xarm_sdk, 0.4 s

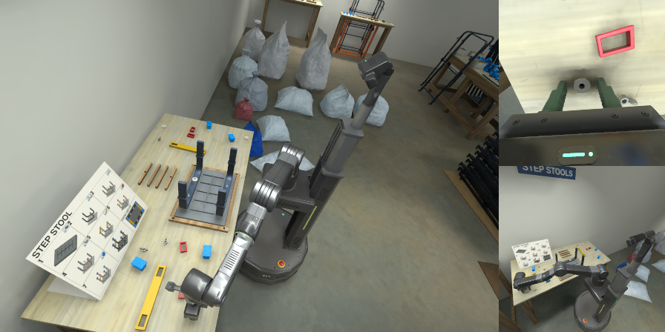R 352 708 13, -1 0 -100, 0 -100 0, 50. Base. Camera 282 1011 1047, -2 -73 -68, -98 -13 16
arm.set_servo_cartesian([352.2, 708.0, 13.4, 179.9, 0.3, -0.2])
arm.set_gripper_position(390)
base.move(0.0, 0.0, 0.0)

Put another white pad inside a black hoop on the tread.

arm.set_servo_cartesian([352.3, 708.1, 14.2, 179.9, -0.2, -0.2])
arm.set_gripper_position(0)
base.move(0.1, 0.0, 0.0)
